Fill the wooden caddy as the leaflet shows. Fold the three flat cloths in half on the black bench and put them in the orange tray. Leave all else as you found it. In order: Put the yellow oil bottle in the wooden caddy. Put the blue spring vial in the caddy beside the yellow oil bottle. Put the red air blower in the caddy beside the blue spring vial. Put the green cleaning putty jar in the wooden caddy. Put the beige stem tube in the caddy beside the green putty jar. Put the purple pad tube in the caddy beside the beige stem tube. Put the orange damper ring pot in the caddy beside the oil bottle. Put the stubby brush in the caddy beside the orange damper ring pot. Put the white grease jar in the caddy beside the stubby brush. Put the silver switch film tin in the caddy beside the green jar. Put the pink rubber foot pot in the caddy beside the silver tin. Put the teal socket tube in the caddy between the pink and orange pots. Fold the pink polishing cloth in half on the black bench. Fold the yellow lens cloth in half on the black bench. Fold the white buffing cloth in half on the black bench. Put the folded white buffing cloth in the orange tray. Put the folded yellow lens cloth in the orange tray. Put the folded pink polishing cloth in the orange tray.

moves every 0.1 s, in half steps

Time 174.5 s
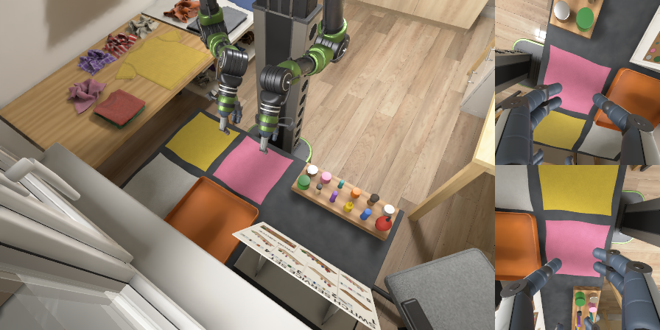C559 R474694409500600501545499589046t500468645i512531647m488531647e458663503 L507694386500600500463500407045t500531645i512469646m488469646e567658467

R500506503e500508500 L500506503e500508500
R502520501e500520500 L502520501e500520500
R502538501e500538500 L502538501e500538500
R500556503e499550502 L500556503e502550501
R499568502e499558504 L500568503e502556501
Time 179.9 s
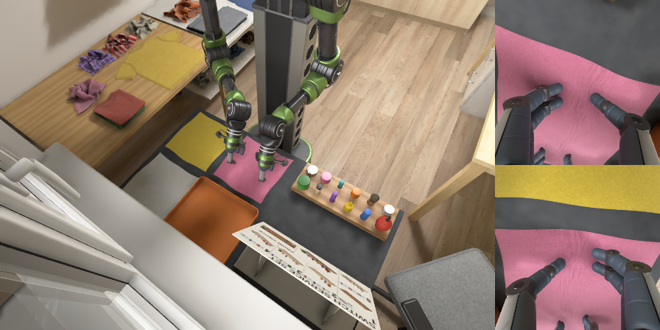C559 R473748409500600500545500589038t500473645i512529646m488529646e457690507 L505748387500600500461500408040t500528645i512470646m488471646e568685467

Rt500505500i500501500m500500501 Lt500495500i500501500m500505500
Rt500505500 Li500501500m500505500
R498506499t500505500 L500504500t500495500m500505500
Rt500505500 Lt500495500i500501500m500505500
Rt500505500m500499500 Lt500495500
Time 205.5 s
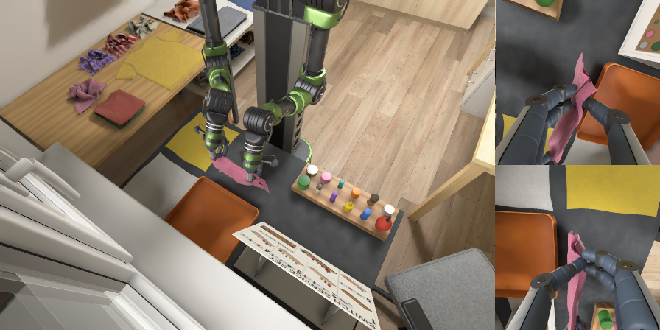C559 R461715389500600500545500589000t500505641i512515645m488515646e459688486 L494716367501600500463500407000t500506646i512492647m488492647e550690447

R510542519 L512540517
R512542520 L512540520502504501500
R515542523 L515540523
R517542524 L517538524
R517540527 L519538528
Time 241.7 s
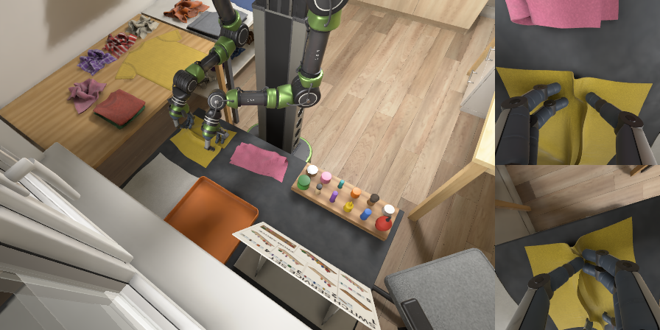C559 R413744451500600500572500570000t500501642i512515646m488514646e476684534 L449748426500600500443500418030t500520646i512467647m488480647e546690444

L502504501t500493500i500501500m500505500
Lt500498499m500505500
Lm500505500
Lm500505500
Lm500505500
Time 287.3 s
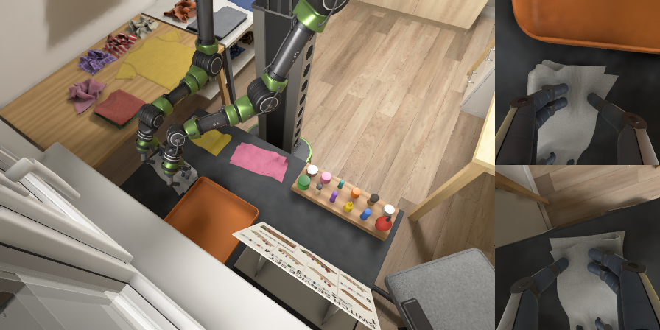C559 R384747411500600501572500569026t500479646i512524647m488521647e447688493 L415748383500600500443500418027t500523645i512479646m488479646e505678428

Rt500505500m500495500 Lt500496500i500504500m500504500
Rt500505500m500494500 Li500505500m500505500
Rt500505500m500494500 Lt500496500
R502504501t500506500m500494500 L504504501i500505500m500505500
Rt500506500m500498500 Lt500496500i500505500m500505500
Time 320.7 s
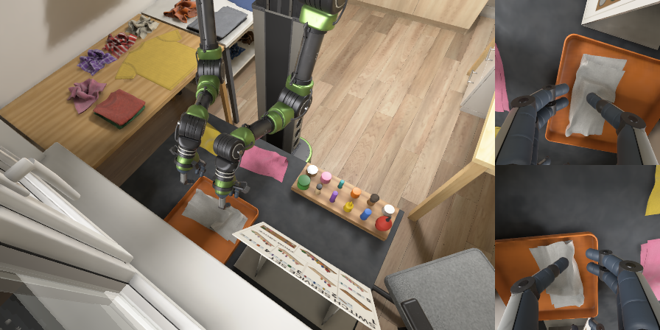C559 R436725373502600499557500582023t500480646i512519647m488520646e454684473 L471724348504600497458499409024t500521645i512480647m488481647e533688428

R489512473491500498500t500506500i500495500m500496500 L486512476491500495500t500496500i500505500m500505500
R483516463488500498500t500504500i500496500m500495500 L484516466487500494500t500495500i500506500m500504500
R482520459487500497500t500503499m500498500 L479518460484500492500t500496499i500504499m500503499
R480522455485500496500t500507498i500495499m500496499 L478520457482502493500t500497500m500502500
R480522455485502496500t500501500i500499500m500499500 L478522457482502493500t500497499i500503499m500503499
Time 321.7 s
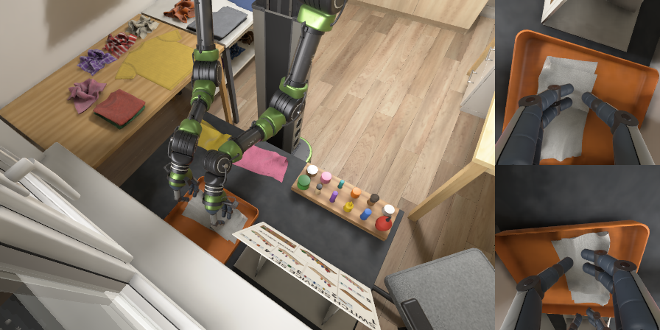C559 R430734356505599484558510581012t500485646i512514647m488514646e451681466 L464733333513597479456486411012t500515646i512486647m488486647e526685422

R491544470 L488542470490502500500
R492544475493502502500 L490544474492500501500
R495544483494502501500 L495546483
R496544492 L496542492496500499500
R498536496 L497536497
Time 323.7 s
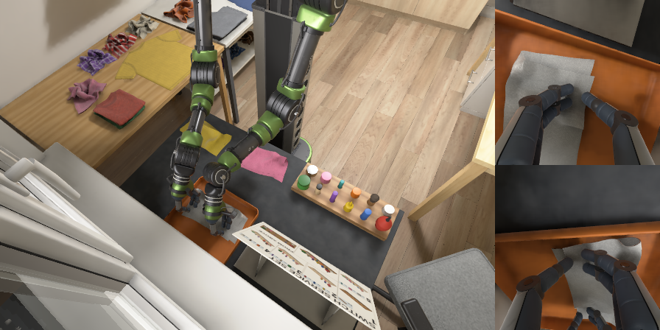C559 R429746352505598480559514580012t500485646i512514647m488514646e450678461 L462745328513596474455483412012t500515646i512486647m488486647e523683419

hold
L502498501
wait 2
L502500501
R498502499 L506500499
R495502496i500502501 L507500498
R492500494 L511498496
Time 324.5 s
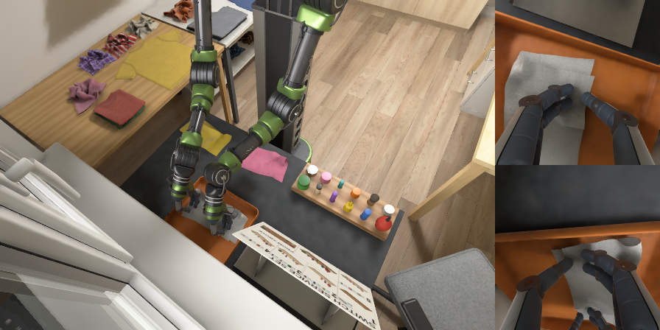C559 R428746351504598480559514580011t500485646i512513646m488514646e450678461 L463745328513596474455483412012t500515646i512486647m488486647e523683419

R491500492 L512498494
R491500492 L515498494m500500499
R492500491 L514498496
R492500491i500502501 L514498496
R492500491 L514498496
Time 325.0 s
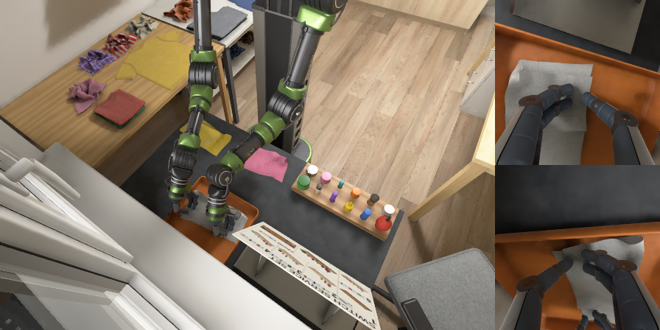C559 R427746349505598480559514580012t500485646i512514646m488514646e449676459 L465745327513596474456483412012t500515646i512486647m488486646e524684419

R491500492 L512498494
R491500492i500502501 L512498494
hold
hold
hold
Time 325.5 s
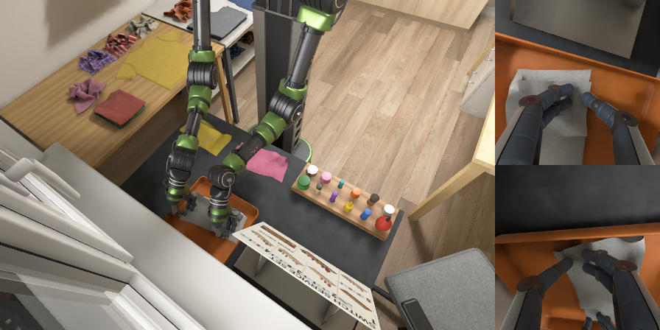C559 R425746348505598480559514580012t500485646i512515647m488514646e448675457 L467745326513596474455483412012t500515646i512486647m488486646e525684419

L502498501
Ri500501501
hold
R500498503t500496500i500505501m500504500 L500496503t500504500i500496500m500497501
R501486506500498500500t500491500i500512501m500509501 L501484506t500509500i500491500m500491501
R501470508i500513501 L497470510502500501500
R500450518i500512500m500506500 L495450522502502504500m500494500
R500434531502500501500i500503499m500502500 L494436533505502504500
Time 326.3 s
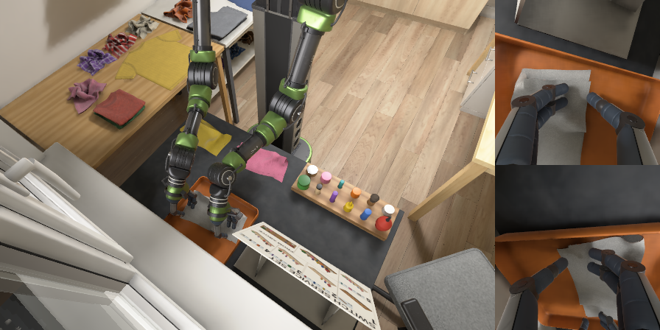C559 R425742349505598480558514580030t500477646i512526648m488522647e448676458 L467742326513596475455483412028t500523646i512478647m488478647e526684420

R501432550504502501500i500498499 L492434551508502506500
R501438568509502502500i500496499 L490436564512502504500
R503446579510504500500 L488444575513502506500
R502450587513504500500i500498500 L487448582516502505500
R502452589513504500500 L487450582516502505500
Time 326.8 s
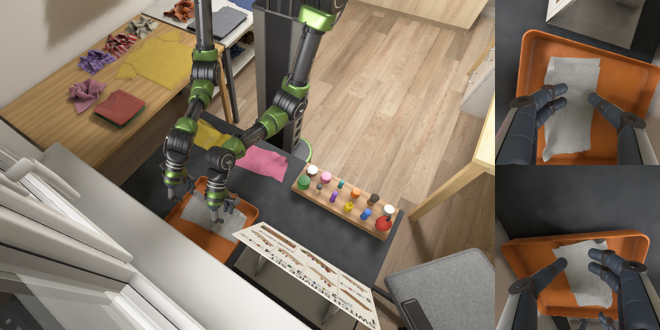C559 R426731360504599484559511580030t500476646i512524646m488523647e450682469 L465731338509598481455487412029t500524646i512477647m488477647e529686425

R502454589513504500500 L488454585516502505500
R501460591512504502500 L488460585515502504500
R497466593512504502500 L487468590512502504500
R494478596509504502500 L487480592510504503500
R490486598507506501500 L486488594507504503500
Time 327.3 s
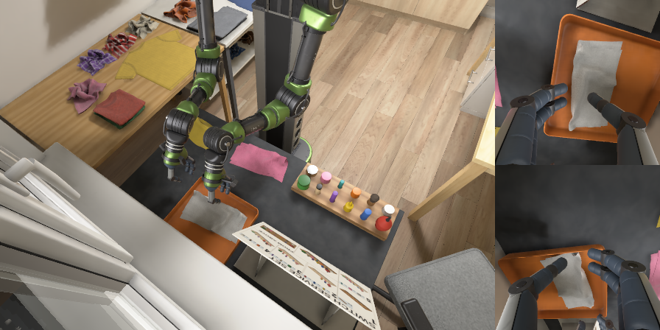C559 R425724377503600491561506579030t500476646i512523647m488523647e451686480 L462724354505599489454493412029t500524646i512477647m488477647e532688431

R489496599 L484496595506506502500
R489500599504506501500 L484498595506506502500
R486502600504506501500 L485502598506506502500
R486502600 L483502597506506502500
R486502600504504501500 L486504597506506502500
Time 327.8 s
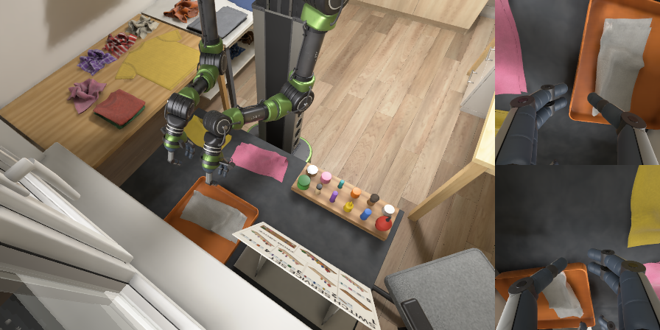C559 R423724396502600493564504577030t500476646i512523647m488523647e454689495 L459723372503600493451495413029t500524646i512477647m488477647e537689437

R488502601504504501500 L484502595504506501500
R488502601506506502500 L486502597506506502500
R488502601 L483502597
R486502600504506501500 L486504597506506502500
R486504600504506501500 L484504595
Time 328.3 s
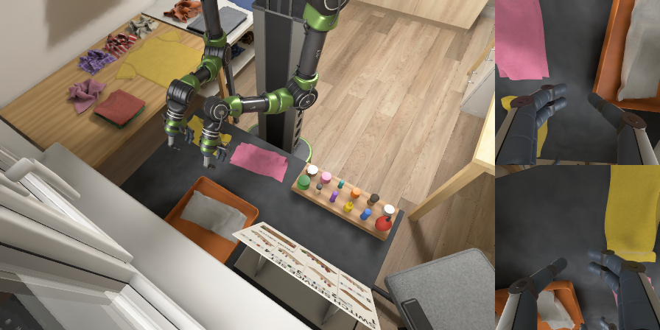C559 R420724415501600496566502575030t500476646i512523647m488523647e458690510 L456724390502600495448497415029t500524646i512477647m488477647e541690441

R486504600504506501500 L486502597506506502500
R488504601504506501500 L485502598506506502500
R489502599504504501500 L486502597506506502500
R491504601504504501500 L486504597506506502500
R495508599504504501500 L490508595
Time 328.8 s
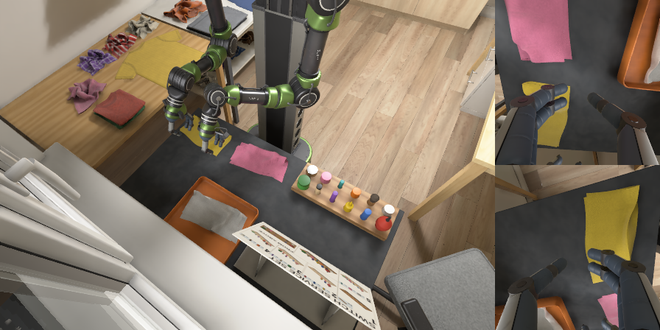C559 R417725433501600498569501572030t500476646i512523647m488523647e465688524 L453725408501600498444499417029t500524646i512477647m488477647e544690443

R502514597504504501500 L497514593504504501500
R510520596 L505520592
R518526592502504501500 L514526591
R527530591 L519532590
R529534588 L523534589
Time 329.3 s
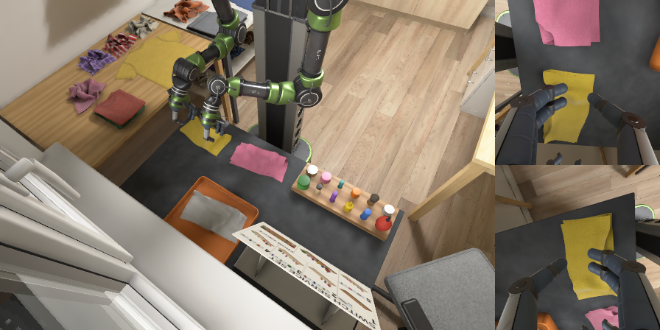C559 R419729451500600500571500571030t500476646i512523647m488523647e475683538 L453729426500600500443500418029t500524646i512477647m488477647e548690444

R528532582 L524534581
R526530575 L522530572
R521524560500502500500 L517526558
R517518545 L513520544
R511512527 L509512528
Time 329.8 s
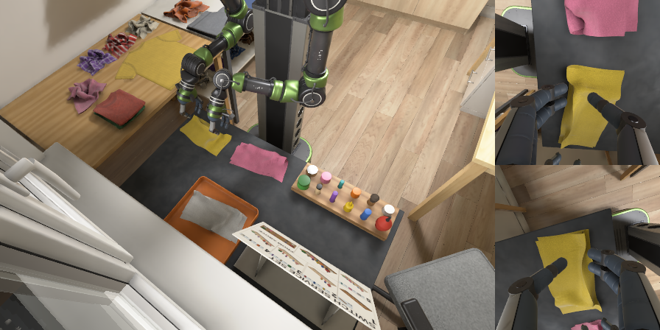C559 R423735465500600500571500570030t500476646i512523647m488523647e485676548 L457734439500600500443500418029t500524646i512477647m488477647e552690444

hold
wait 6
L501500498
hold
hold
R503506503497500503500t500498500i500502500m500502500 L503506500497502503500t500502500i500498500m500498500
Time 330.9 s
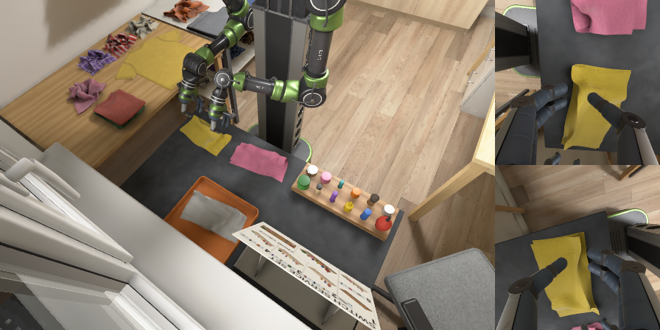C559 R424736466500600500572500570030t500476646i512523647m488523647e487675549 L457735441500600500443500418029t500524646i512477647m488477647e552690443

R506512505493500505500 L504512501493504505500
R509522508490500510500 L507524503488508508500m500498500
R512528510486500511500 L507532503486510511500
R511534509487500510500 L509538502487508510500
R508538509 L506540502489506507500
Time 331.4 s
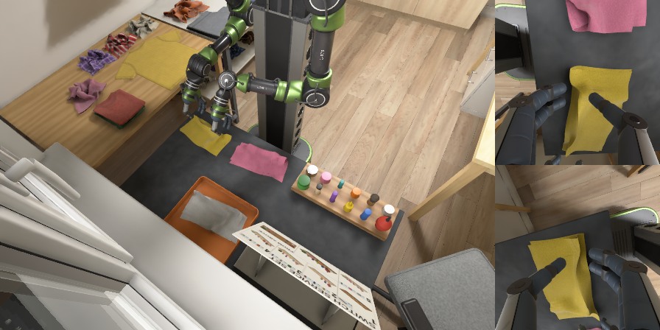C559 R425739468495600494571508570033t500474646i512525647m488525647e488671554 L458739441495600494440492421033t500526646i512475647m488475647e556690443

R505538504495500503500 L504538501
R503536503 L502534501
R502528501 L500528500
R502522501 L500522500
hold
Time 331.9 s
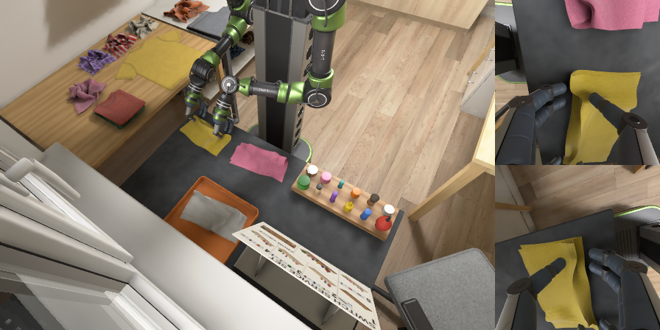C559 R426746468494599492571510569034t500474646i512525647m488525647e489671554 L459746441494599491439489422033t500526646i512475647m488475647e557690442

hold
hold
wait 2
R500502500 L501502498
hold
R500504500
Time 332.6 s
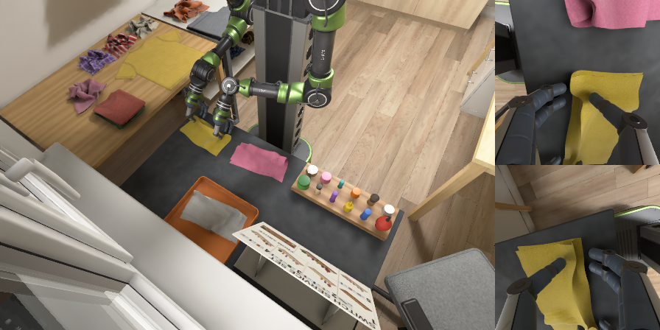C559 R426747468494599492571510569034t500474646i512525647m488525647e489671554 L458747441494599491439489422033t500526646i512475647m488475647e557690442

R500504500 L502502501
R500506500 L502502501
R501506498
R501506498 L500502500
hold
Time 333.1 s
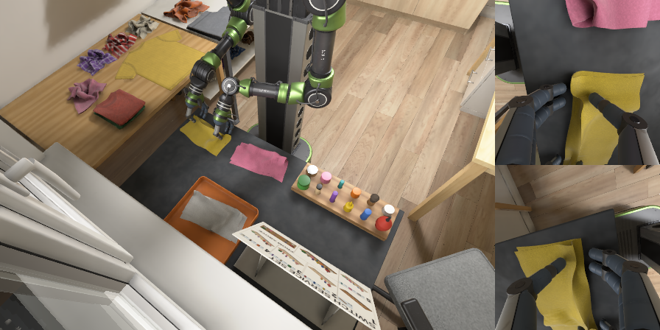C559 R426747468494599492571510569033t500474646i512525646m488524647e488671554 L459747441494599491439489422033t500526646i512475647m488475647e557689442

Rm500501500
hold
Li500500499
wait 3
Ri500500501m500502500 L501502498
hold
R500502500
hold
hold
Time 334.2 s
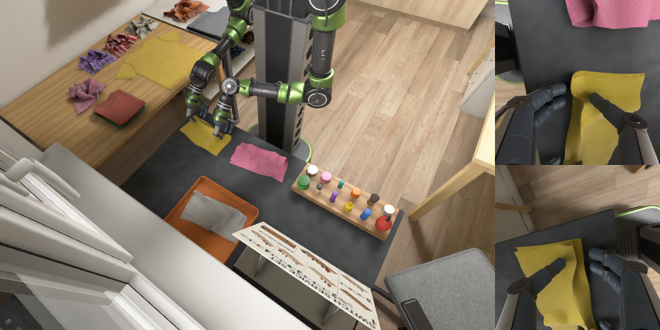C559 R426747468494599492571510569034t500474646i512525646m488526646e488671554 L459747441494599491439489422033t500526646i512475646m488475647e557689442

Rm500499500
L500502500
hold
Lm500499500
hold
L498502499
hold
hold
hold
Ri500501501 L500504500
R500504497 Li500500501m500499501
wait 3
Rt500505499i500496500m500497500 L500504497t500495499i500504500m500503500
R497504497t500506500i500495500m500496500 L498502496t500494499i500505500m500504500
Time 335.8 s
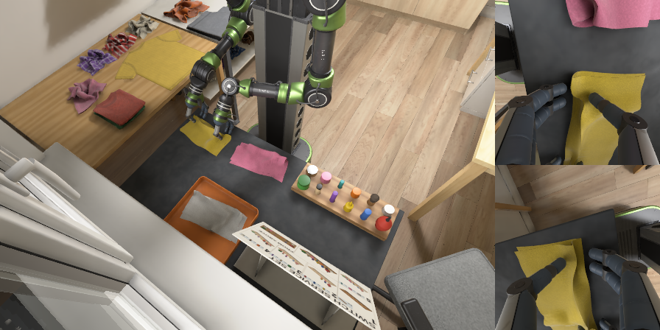C559 R426747468494599492571510569033t500475646i512525647m488525646e488671554 L459747441494599491439490422032t500525646i512476647m488476646e557689442

R495504493m500496500 L495502493t500494500m500504500
R492502491t500504500i500495500m500496500 L493502492t500495500i500505500m500505500
R490502490t500505500i500494500m500496500 L492502491t500496500i500505500m500504500
R490502490t500505500m500496501 L492502491t500495500i500505500m500504500
R492502491t500505500i500495500m500496500 L492500491t500495500i500505500m500505500
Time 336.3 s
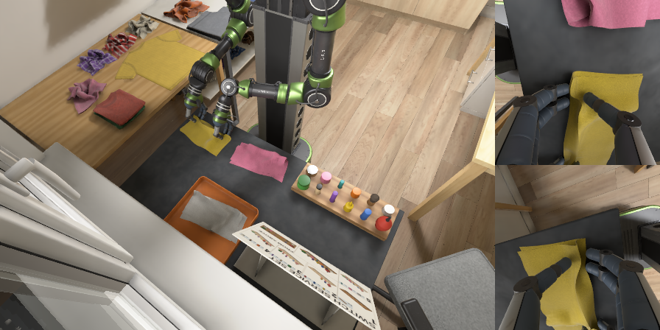C559 R425747467494599492571510569019t500483646i512521647m488519646e488672552 L458748440494599491439490422018t500517645i512481647m488482646e556690442

R492502491t500505500i500494500m500495500 L492500491t500495500i500505500
R492502491t500505500m500494500 L492500491t500495500i500505500m500504500
R492502491t500505500i500494500 L495502491t500495500i500505500m500505500
R492502491t500505500i500494500m500495500 L495502491t500495500i500505500
R490502490t500505500i500494500m500494500 L495504491t500495500i500505500m500505500
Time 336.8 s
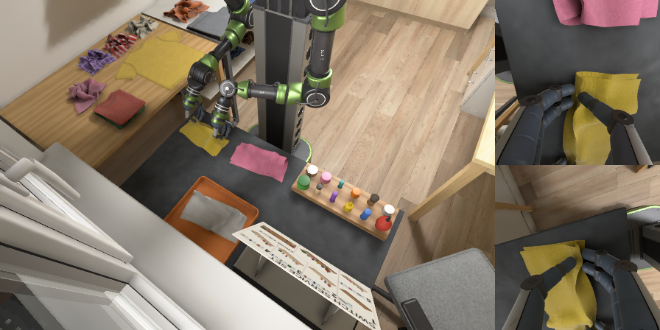C559 R423748465494599492571510569006t500490646i512514647m488513647e488673550 L456748438494599491439489422005t500509646i512488647m488488647e556690443

R490502490t500505500i500494500m500494500 L493504492t500495500i500506500m500505500
Rt500505500i500494500m500494500 L495504493t500495500i500506500m500505500
Rt500506499i500493499m500493499 Lt500494499i500507499m500506499
Ri500492499m500493499 L498504496t500494499i500508499m500507499
Rt500502499i500491499m500495499 Lt500498499m500508499
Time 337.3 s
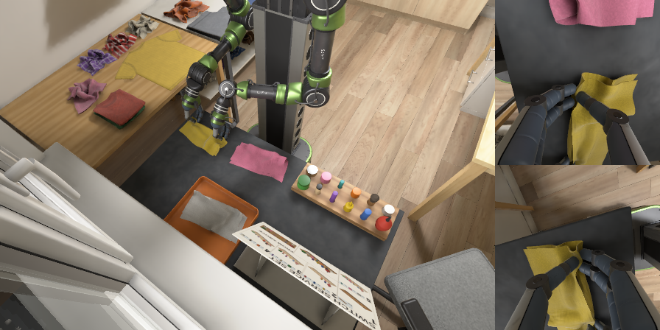C559 R422747464494599492571510569000t500494647i512511648m488509648e487674549 L456747437494599491439489422000t500506647i512490648m488489648e555690443

Rt500506497i500494497m500494497 Li500509499m500503499
Rt500512495i500489495m500490496 Lt500492497i500508497m500506497
R497504497t500517492i500486493m500487494 Lt500486494i500510495m500510495
Rt500517492i500485494m500486494 Lt500482491i500514493m500513494
Lt500483491i500515493m500514494
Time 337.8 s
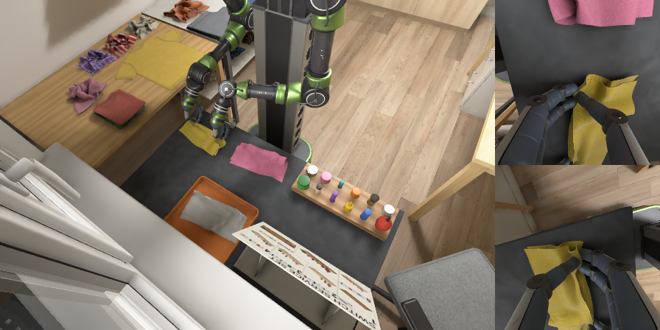C559 R422747464494599492571510569000t500495646i512510648m488508648e487674549 L456747437494599491439489422000t500504646i512492648m488491647e555690443

Rt500516492
hold
Lm500511495
R500500500 L500500500
R498496499t500515492i500486494 L500496500i500514493
R498490499 L498490499i500514494
R500486497 L498484499t500486493
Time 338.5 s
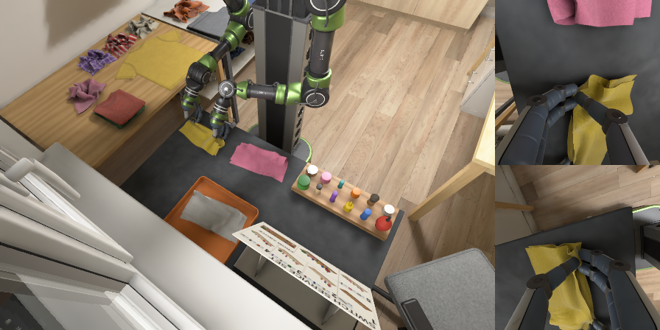C559 R422746464494599492571510569000t500495646i512509647m488507648e487674549 L455747437494599491439489422000t500503646i512492648m488493647e555690443

R500482497m500487494 L498480499
R500480497 L497478497
R498478496 L497478497
R497478495 L495478496
R495478493 L497478495
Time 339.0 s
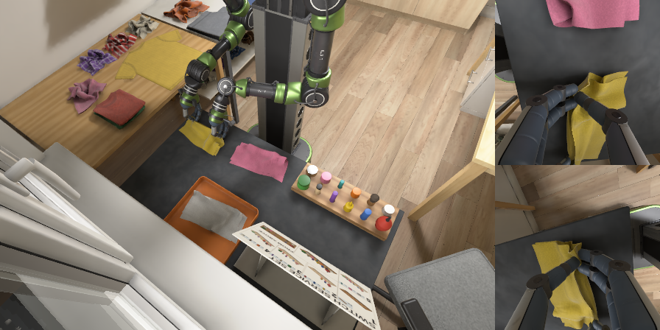C559 R421743463494599492571510569000t500495646i512509647m488507647e487674549 L455743436494599491439489422000t500503646i512492648m488493646e554690443

R497478495 L497478495
R497478495 L497478495
R498478493 L498478496
R497480495 L498480496
R497482495 L497482497
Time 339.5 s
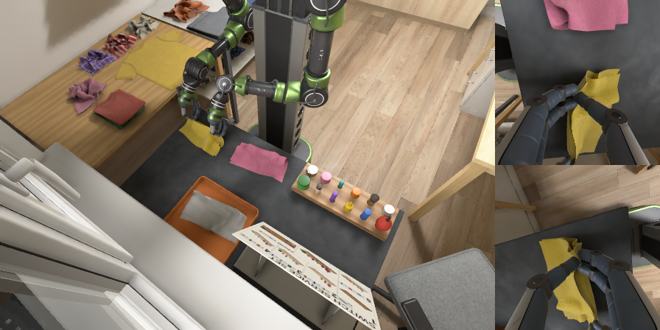C559 R421739462494599492571510569000t500495646i512509647m488507647e487675549 L454739436494599491439489422000t500503646i512492648m488493646e554690443

R497484495 L497484497
R498488496 L498488499
hold
hold
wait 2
R498490496 L497490495
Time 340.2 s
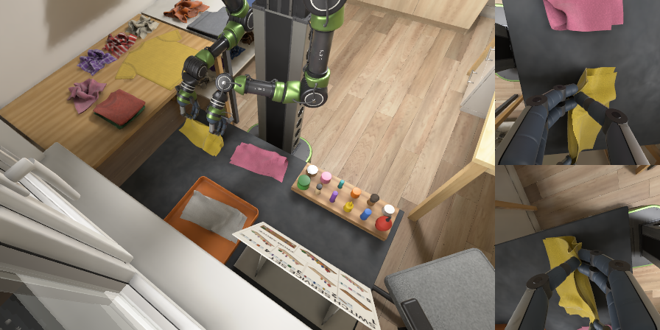C559 R420737462494599492571510569000t500495646i512509647m488507647e486675548 L454737435494599491439489422000t500503646i512492648m488493646e553690443

R493478489 L493478489500498500500
R488462480498500499500 L488462480
R483450473 L485450475
R478442470 L481440469500498500500
R475436467 L480436468
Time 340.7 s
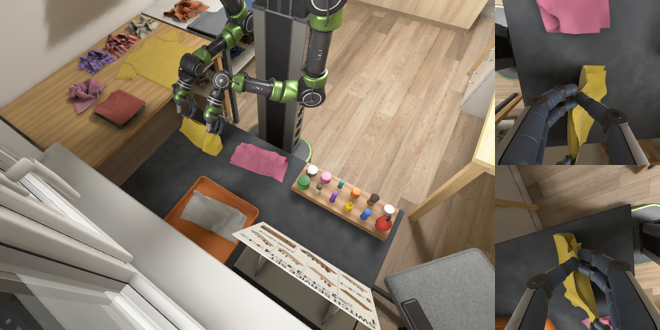C559 R418731458494599491571510569000t500495646i512509647m488507647e485677545 L452731432494599491440489421000t500503646i512492648m488493646e551690444

R476434465498500499500 L478434467498496499500
R476434465 L479436465
R478436464498498499500 L479436465
R479440462 L482440462500496497500
R484446456498498499500 L486446457
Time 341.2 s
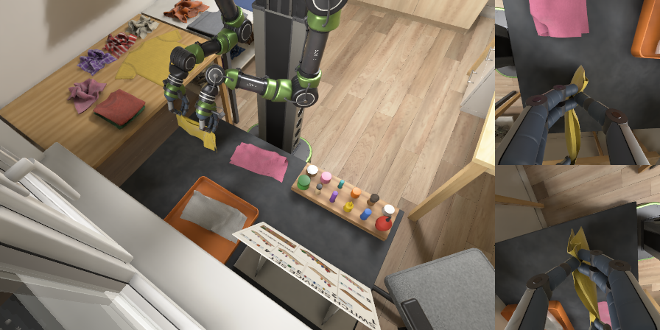C559 R414720452495599490571511570000t500495646i512509647m488507647e479682537 L448720426495599491441489420000t500503646i512492648m488493646e543690444

R488454449498498499500 L491456451498496499500
R494466441498498499500 L494468444496496499500
R499476435498496499500 L500478436496496499500
R503484430496496499500 L503484430496494499500
R505488427496496499500 L505488427496494499500
